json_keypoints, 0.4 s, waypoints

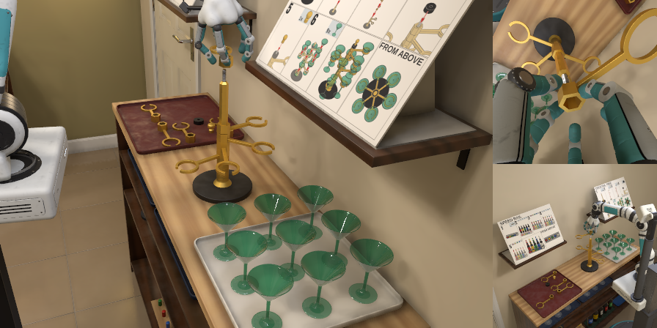R 582 122 1246, 22 9 -97, 97 -10 21, 69, tips 0 -39 146, 21 -7 148, 26 36 146, -26 36 147, -20 -7 149. Base. Camera 351 -1014 1587, 21 85 -49, 97 -23 4
{"arm": {"points": [555.9, 111.5, 1362.4, 538.4, 126.3, 1236.4, 625.5, 117.5, 1255.1], "thumb": [0.0, -38.5, 146.4], "index": [20.6, -6.8, 148.0], "middle": [26.4, 36.0, 146.4], "ring": [-26.3, 36.5, 146.8], "little": [-20.4, -7.0, 149.0]}, "base": [0.0, 0.0, 0.000]}

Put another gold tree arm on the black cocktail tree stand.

{"arm": {"points": [549.6, 115.7, 1320.5, 533.7, 127.6, 1193.9, 621.0, 118.3, 1214.1], "thumb": [0.0, -38.7, 147.1], "index": [2.8, -5.5, 139.0], "middle": [26.0, 35.7, 146.6], "ring": [-26.0, 36.3, 146.2], "little": [-2.7, -6.1, 140.7]}, "base": [0.0, 0.1, 0.000]}
